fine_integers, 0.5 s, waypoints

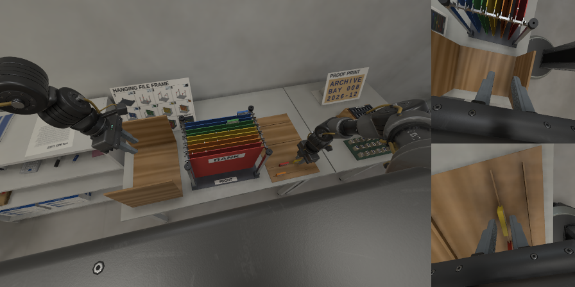R 402 -545 32, 0 0 -100, -100 -1 0, 24. L 449 198 375, -1 -34 -94, -100 2 0, 31. Base. Head -12 59. Camera 117 -14 859, 50 -11 -86, -21 -98 0
40230,-54520,3203,22299,-22080,-11,2376,44854,19817,37546,20122,-20471,3542,3058,0,0,0,-2099,10321

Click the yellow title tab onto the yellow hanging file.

40229,-54461,2712,22303,-22080,12,2376,44828,19818,37560,20136,-20484,3532,3058,-1,-1,-5,-2108,10316
